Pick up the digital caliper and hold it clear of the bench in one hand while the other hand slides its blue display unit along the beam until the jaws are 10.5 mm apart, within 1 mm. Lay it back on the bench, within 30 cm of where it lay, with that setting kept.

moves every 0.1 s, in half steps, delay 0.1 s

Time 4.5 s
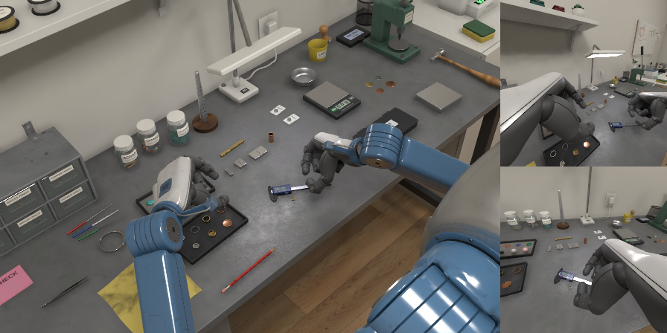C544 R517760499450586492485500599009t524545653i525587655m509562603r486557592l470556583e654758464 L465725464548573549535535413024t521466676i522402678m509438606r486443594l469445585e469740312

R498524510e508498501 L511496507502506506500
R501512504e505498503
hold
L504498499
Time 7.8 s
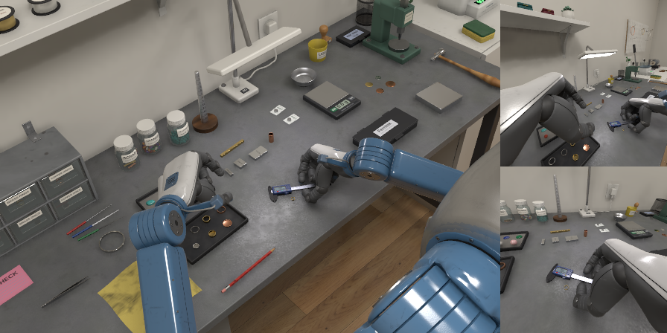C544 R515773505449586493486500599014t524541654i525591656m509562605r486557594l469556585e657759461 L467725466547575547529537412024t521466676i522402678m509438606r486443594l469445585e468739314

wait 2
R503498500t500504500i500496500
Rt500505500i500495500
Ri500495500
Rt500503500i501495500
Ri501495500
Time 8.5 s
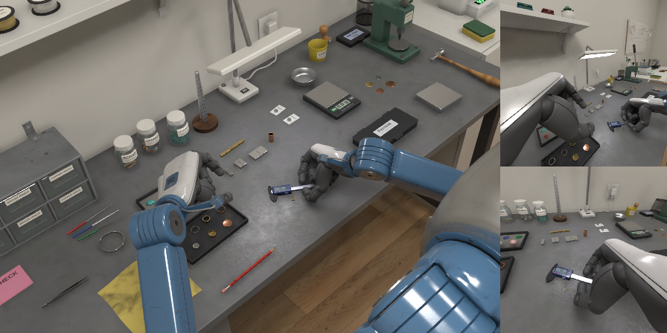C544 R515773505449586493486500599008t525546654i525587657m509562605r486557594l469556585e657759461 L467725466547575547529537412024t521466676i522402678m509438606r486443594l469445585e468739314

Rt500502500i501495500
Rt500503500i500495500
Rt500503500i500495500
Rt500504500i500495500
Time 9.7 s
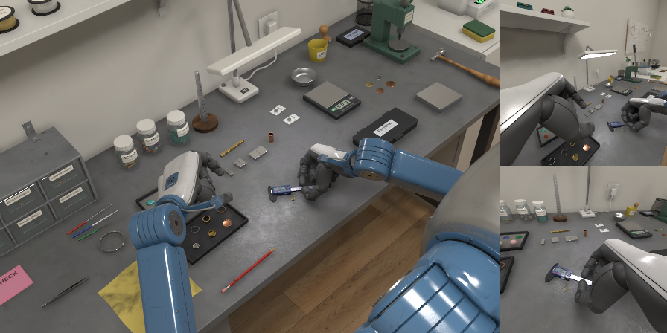C544 R515773505449586493486500599000t525550655i527578657m509561600r486557589l470557580e657759461 L467725466547575547529537412024t521466676i522402678m509438606r486443594l469445585e468739314

Rm500500496r500501496l500501497
R503496500t501506497i501495497m500500496r500501496l500500497
R503492500m500500496r499501496l500501497 L505500503
R502484499m500501496r499501497l500501497 L511502507
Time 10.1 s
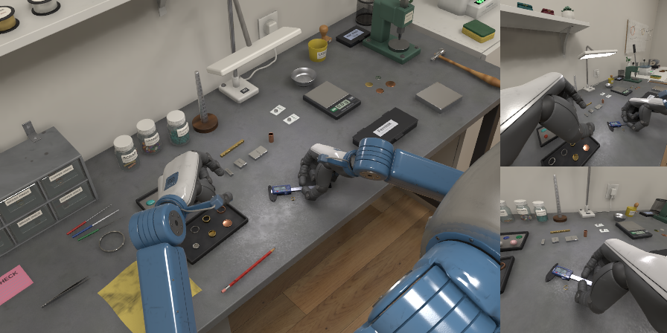C544 R515773505449586493486500599000t524550655i526578657m509562594r486558584l470558576e657759461 L467725466547575547529537412024t521466676i522402678m509438606r486443594l469445585e468739314

R502466499501498502500 L519504513
R500448497504498502500m500502498r500502498l500501498 L524508519
R500434497508494504500 L531512528
R496432495512492505500r500502499e498488525 L538516533
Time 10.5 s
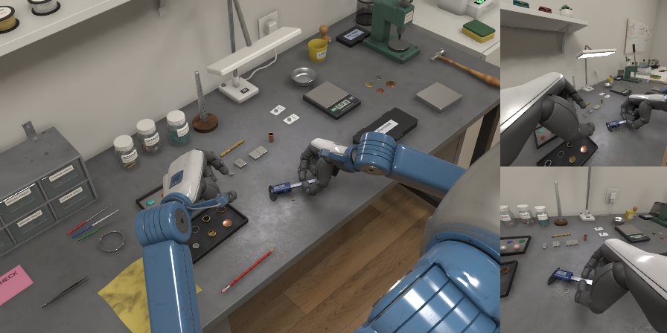C544 R515767505449586494485498599000t525550655i526578657m509563590r486559580l469559573e656759463 L470726469547575547529537412024t521466676i522402678m509438606r486443594l469445585e469741316

R493442495520488509500e512486524 L545518541
R494460492525484511500t500507497i501494497 L549522543
R494474492526482512500t500508496i501493496 L547522541
R492480491526484512500t501510495i502491495 L541518536
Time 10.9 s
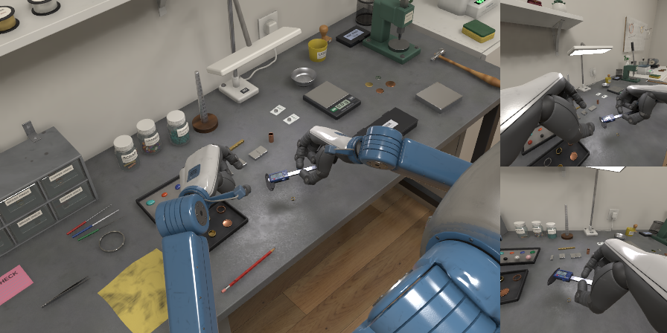C544 R514755504445583501478484596000t525550655i526578657m509564589r486561579l469560572e658756467 L478731477547575547529537412024t521466676i522402678m509438606r486443594l469445585e473745324

R495486491520488512500t501511495i502490495 L533514530
R498490494513492510500t501512494i502489494 L526510522
R500496497507496505500i502488493 L519508513
R500498497t501512494 L512504508
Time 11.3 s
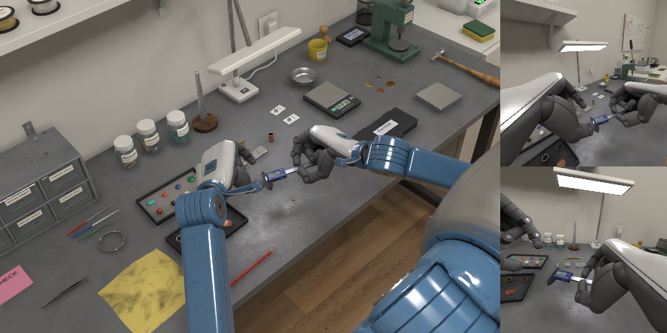C544 R512751503439579508471468590000t525551655i526578657m509564589r486561579l469560572e664755466 L485735484547575547529537412024t521466676i522402678m509438606r486443594l469445585e476748330

hold
hold
hold
hold
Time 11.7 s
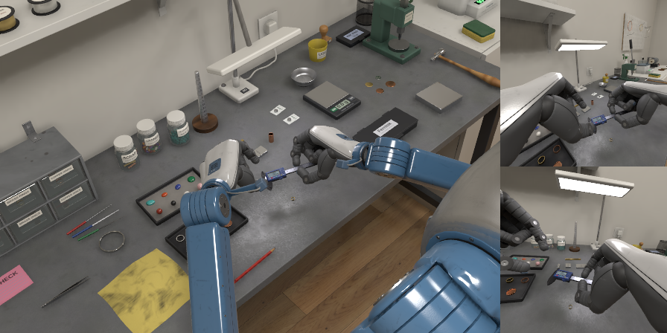C544 R512751503438578508471467590000t525551655i526578657m509564589r486561579l469560572e664755466 L487735486547575547529537412024t521466676i522402678m509438606r486443594l469445585e477749331

hold
hold
R502498499
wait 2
L505504506499502498500
L509514514495504494500
L515530527491508489500
L518542537488510486500
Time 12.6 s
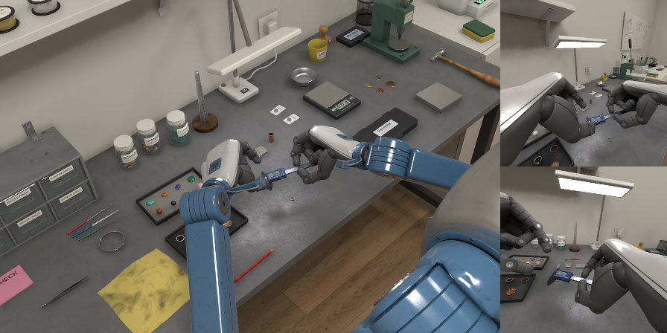C544 R512751503438578508471467590000t525551655i526578657m509564589r486561579l469560572e664755466 L488738488550574544529534411024t521466676i522402678m509438606r486443594l469445585e477749333

L522544542489510483500
L524542538490508485500
L526538528494504492500
L527532519497502497500
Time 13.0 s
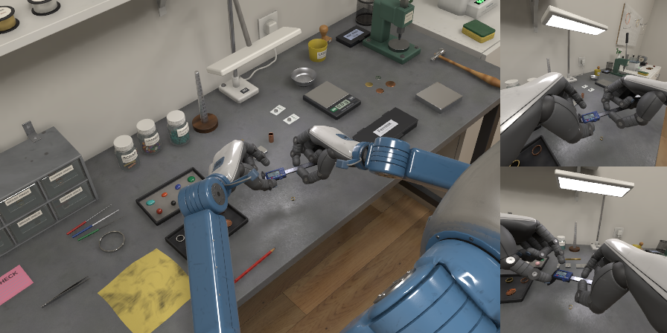C544 R512752503438578508471467590000t525551655i526578657m509564589r486561579l469560572e664755466 L493747496561571534525524406024t521466676i522402678m509438606r486443594l469445585e478748342

L522522511
L515514506
hold
hold
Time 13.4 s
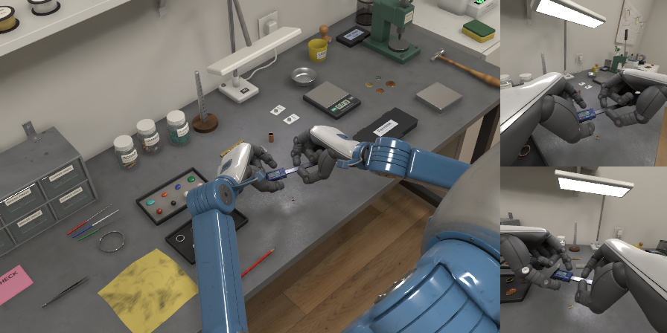C544 R512751503438578508471467590000t525551655i526578657m509564589r486561579l469560572e665755466 L497752498562571534525523406024t521466676i522402678m509438606r486443594l469445585e480750345

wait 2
L502498496t500497500i500503500
Lt500493500i500507500
Lt500490500i500509500
Lt500489500i500510500
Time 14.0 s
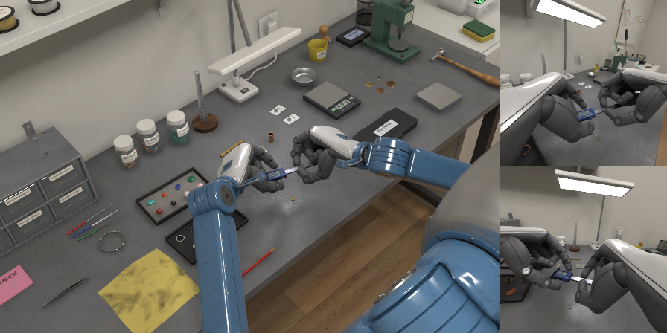C544 R512752503438578508471467590000t525551655i526578657m509564589r486561579l469560572e665755466 L497752498562571534525523406020t521463676i522405678m509438606r486443594l469445585e481750345

Lt500490500i500505500
Lt500501500i500502499
Lt501498498i501507497m500500497r500500497l501499497
Lt501493497i502511497m500501495r500500496l501499496
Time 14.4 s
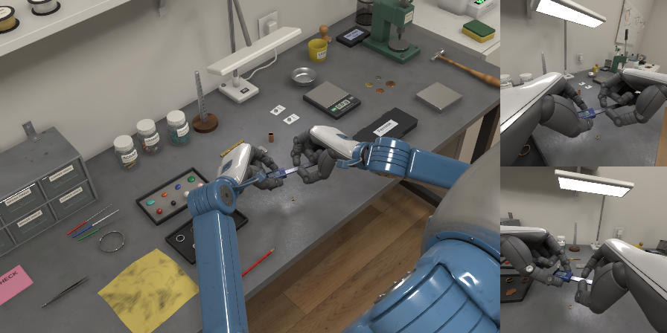C544 R512752503438578508471467590000t525551655i526578657m509564589r486561579l469560572e665755466 L497752498562571534525523406010t521455677i522410679m509438606r486443594l469445585e481750345

Lt501491497r500500496
Lt500490498i501509498m500500495r500500496l501499496
Li501510497m500500495r500500496
Lm500500496r500499496l501499497
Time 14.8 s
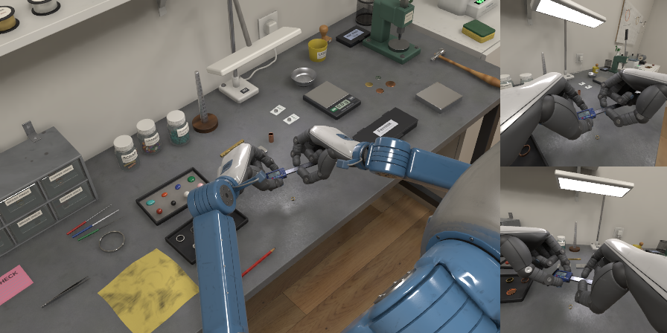C544 R512751503438578508470467590000t524551655i526578657m509564589r486561579l469560572e665755466 L497752498562571534525523406009t522456676i522412678m509439600r486443589l470444580e481750345

Lt501490497m500500496r500499496l500499497
L503498497m500500496r500499496l500499497
L506498498m500500496r499499496l500499497
L508496501m500499496r499499497l500499497
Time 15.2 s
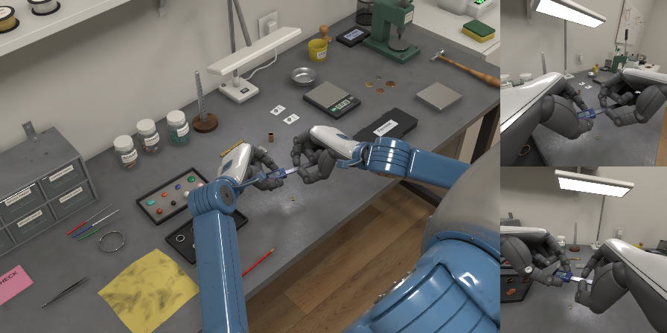C544 R512752503438578508470467590000t524551655i526578657m509564589r486561579l469560572e665755466 L497752498562571534525523406009t522456676i522413678m510438594r486442583l470442576e481750345

L511496501
L510496499m499498498r500498498
L510496499
L507496499
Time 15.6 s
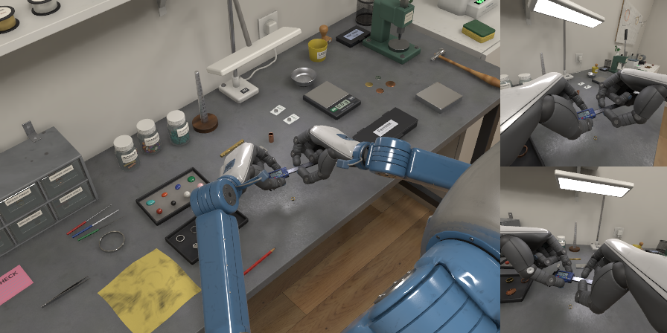C544 R512752503438578508470467590000t524551654i526578657m509564589r486561579l469560572e665755466 L498752498561571534525523406009t522455676i522412678m509437590r486441580l469441573e481750345

L507498499
hold
hold
hold
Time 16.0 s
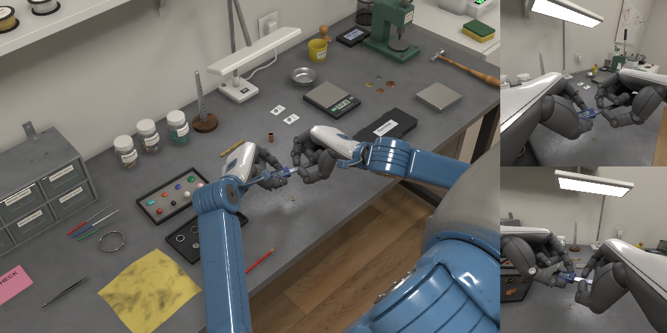C544 R512752503438578508470467590000t524551654i526578657m509564589r486561579l469560572e665755466 L499752499561571534525523406010t522455676i522412678m509436590r486440580l469441573e482751345

Lt500495499i501505499
Lt501500500i500501500
Lt500501500i500499500
hold
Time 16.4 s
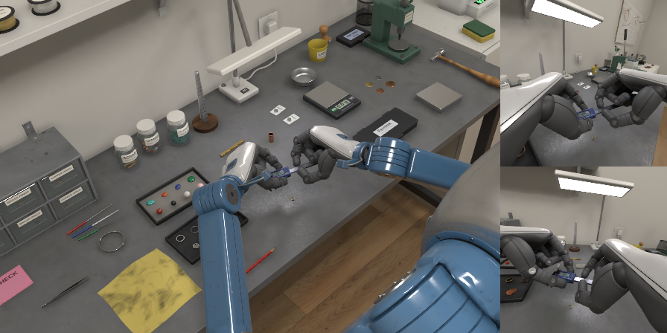C544 R512752503438578508470467590000t524551654i526578657m509564589r486561579l469560572e665755466 L499752499562571534525523406011t522456676i522412678m509436590r486440580l469441573e482751345

Lt500501500i500499500
Lt500501500
Lt500504500i500497500
Lt500503500i499497499
hold
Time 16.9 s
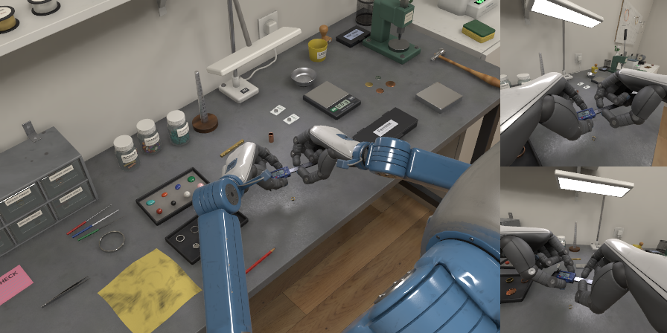C544 R512752503438578508470467590000t524551654i526578657m509564589r486561579l469560572e665755466 L499752499562571534525523406015t522458676i522409678m509436590r486440580l469441573e482751345

Li500498500m500502504r500500504l500501502
Lt500501500m500503506r500502505l501503508
Lm500501511r500504506l500501506
Lr500502507l500501503
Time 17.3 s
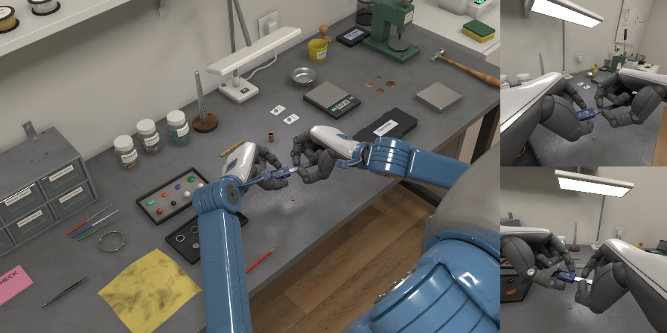C544 R512752503438578508471467590000t525551655i526578657m509564589r486561579l469560572e665755466 L499752499562571534525523406017t521460676i522406678m509439593r486441583l469443576e482751345

Lm500499506r500501506l500500502
Lm500500503r500499505l501500502
L496492495t500505500i499496500m500500503r500500503l501500502
L488482492m500500503r500500503l500500502
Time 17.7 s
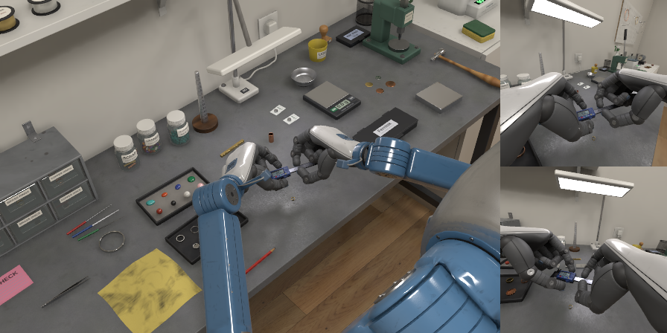C544 R512752503438578508471467590000t525551655i526578657m509564589r486561579l469560572e665755466 L499752499562571534525523406018t521461676i522405678m509439602r486443591l469443581e482751345

R502500499497500500500 L474468485l500500502
R504504502493502498500 L460456476i500499500l500500502e475484498
R508508504488508495500 L444446471l501501501
R511514507478512492500 L436440470l501501501
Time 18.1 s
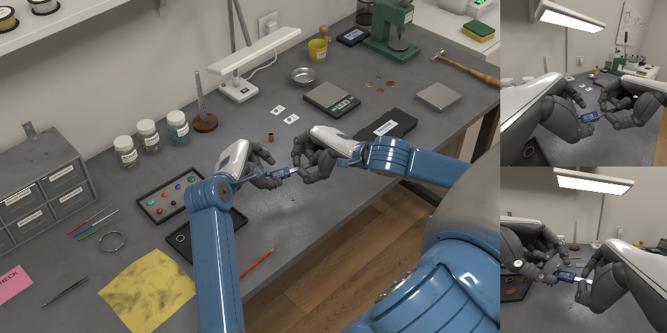C544 R512752503439579507471470591000t525551655i526578657m509564589r486561579l469560572e664755466 L494746496561571534525523406024t521466676i521401678m509439605r486443594l469443583e478749344

R511522507475514492500 L429438471l501501501
R511532507477514491500e475506498 L426438470
R508542504482512491500e482506494 L437446474497500500500
R505550503488508495500e491506489 L455458480
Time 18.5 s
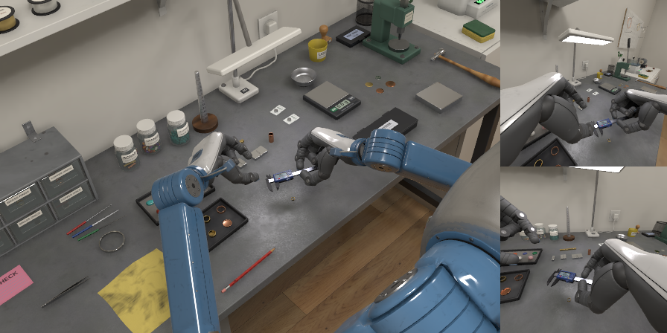C544 R514758504443582499478487597000t525551655i526578657m509564589r486561579l469560572e660757465 L480734490561571534525524406024t521466676i522401678m509439605r486443594l470445584e469742342

R503550500492504496500t501511495i502490494e497508487 L475476489
R504538499t500507496i501494496m500500499r499501499e499506490 L491488495
R504526499500502500500t501508496i502492496e502502493
R504518499t500505497i501495497
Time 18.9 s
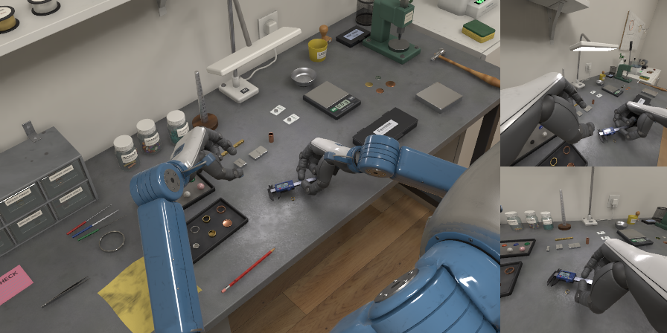C544 R515768505446584495482494598000t525551654i526578657m509564589r486561579l469560572e660758462 L473728487562571534525523406024t521466676i522401678m509439605r486443594l470445584e465739341

R502512499
R502512499
R504510499m500500501
R504508499
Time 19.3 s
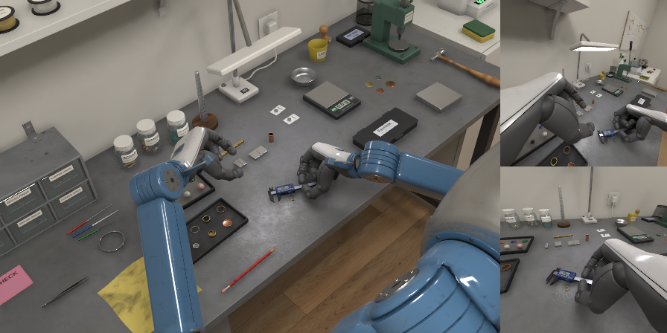C544 R515772505445584496482494598000t525551654i526578657m509564588r485561579l469560572e661758461 L473728487562571534525523406024t521466676i522401678m509439605r486443594l470445584e465739341

hold
R502500499
hold
hold
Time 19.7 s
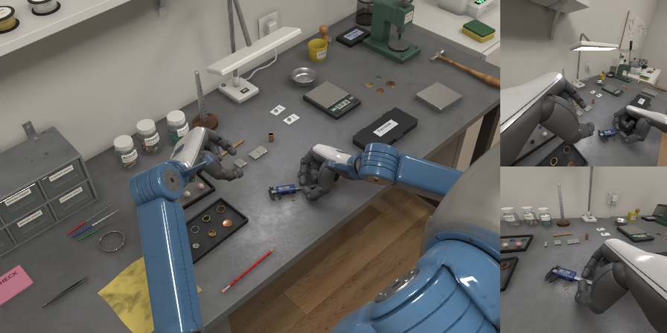C544 R515773505445584496482494598000t524551654i526578657m509564589r485561579l469560572e662758461 L473728487562571534525523406024t521466676i522401678m509439605r486443594l470445584e465739341

Rt500503499i500497499
Rt500501500i500500501
Rt500499500i500501500
hold
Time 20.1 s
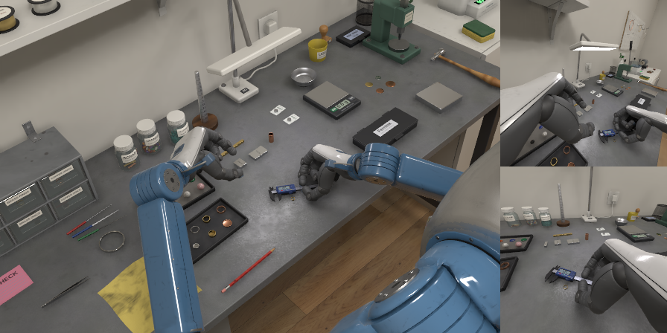C544 R515773505445584496482494598000t524550654i526578657m509564589r485561579l469560572e662758461 L473728487562571534525523406024t521466676i522401678m509439605r486443594l470445584e465739341

Rt500498500i500502500
Rt500498500i500502500
Rt500494501i499505500m500500501r500500501l500500501
Rt500489502i499510499m500499507r500499502l500499502
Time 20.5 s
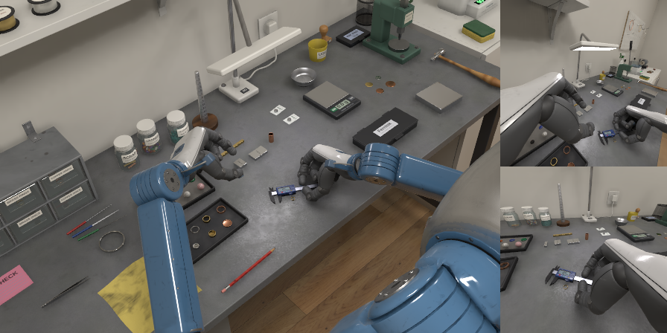C544 R515773505445584496482494598002t524549654i526581657m509564589r485561579l469560572e662759461 L473728487562571534525523406024t521466676i522401678m509439605r486443594l470445584e465739341

Rt500487503i499509500m500497510r500497509l501497507
Rt499489502i499506500m500498511r500498506l501497509
Rt499493500m500500508r501496506l501499505
Rm500501505r500498505l500500502
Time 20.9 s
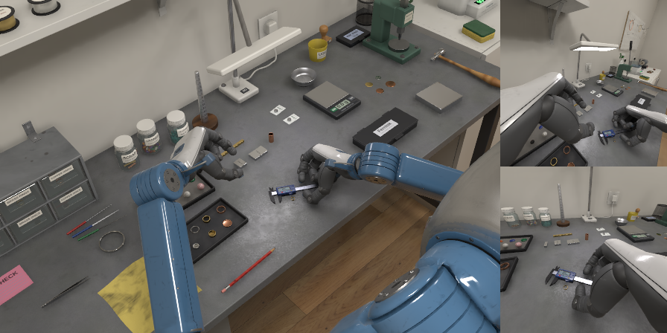C544 R515773505445584496482494598018t525537655i524591657m509561601r486558587l469557580e662758461 L473728487561571534525523406024t521466676i522401678m509439605r486443594l470445584e465739341

R502498499t498498500l501500502
R502490499t498500500m500500502r500500503
R506474495t498501500r500501502l501500502
R514456488t500504500r500501502l500499502
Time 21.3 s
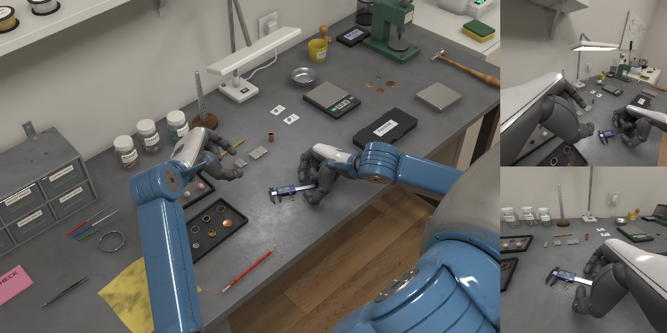C544 R515772505445584495482494598021t523535655i524591657m509562605r486556592l470557582e662758461 L473728487562571534525523406024t521466676i522401678m509439605r486443594l470445584e465739341

R524442482t501506500
R535430473t501505500e508490516
R541424468t501504500e511490519
R543424467l501500501e507490518
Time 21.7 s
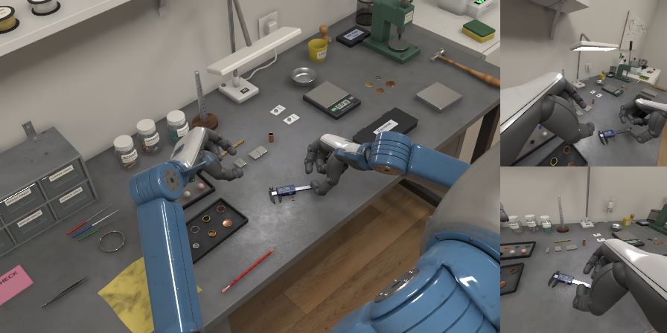C544 R521759501445583496483493598015t524541655i524591657m509561605r486557593l469556584e663758462 L473728487562571534525523406024t521466676i522401678m509439605r486443594l470445584e465739341

R537436472t500501500
R525452480
R515472487
hold
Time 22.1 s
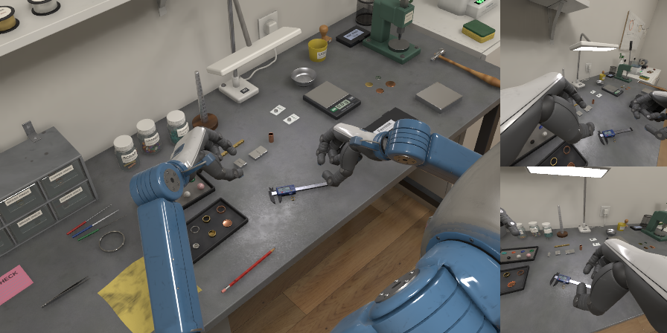C544 R528747495445583496483493598013t524542655i524591657m509561605r486557594l470556585e665756464 L473728487562571534525523406024t521466676i522401678m509439605r486443594l470445584e465739341

hold
hold
hold
L503498497
hold
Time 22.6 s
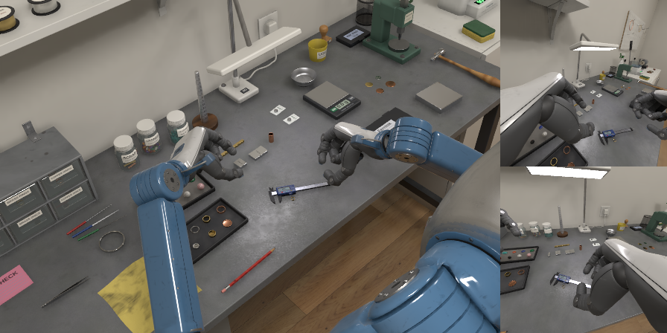C544 R528747495445584496483494598013t524542655i524591657m509561605r486557594l470556585e665756464 L473728487562571534525523406024t521466676i522401678m509439605r486443594l470445584e465739341

hold
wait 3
R503498497
hold
hold
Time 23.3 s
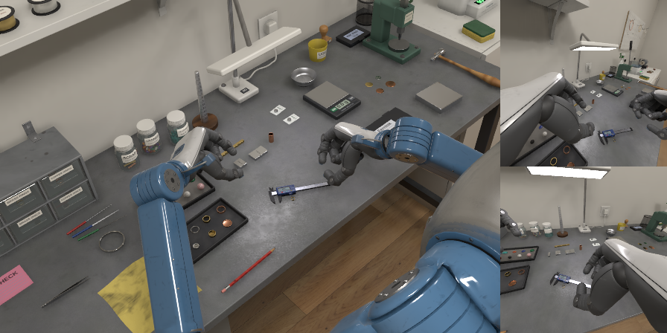C544 R528747495445584496482494598013t524542655i524591657m509561605r486557594l470556585e665756464 L473728487562571534525523406024t521466676i522401678m509439605r486443594l470445584e465739341

hold
hold
hold
hold
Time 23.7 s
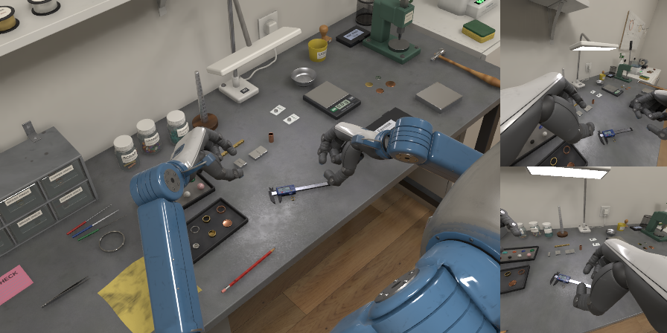C544 R528747495445584496482494598013t524542655i524591657m509561605r486557594l470556585e665756464 L473728487561571534525523406024t521466676i522401678m509439605r486443594l470445584e465739341

hold
hold
hold
hold
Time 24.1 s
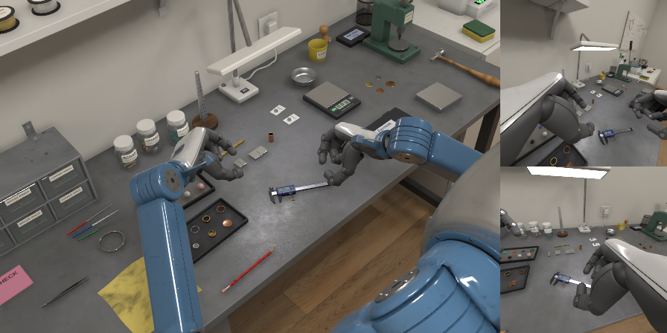C544 R528747495445584496482494598013t524542655i524591657m509561605r486557594l470556585e665756464 L473728487561571534525523406024t521466676i522401678m509439605r486443594l470445584e465739341

done
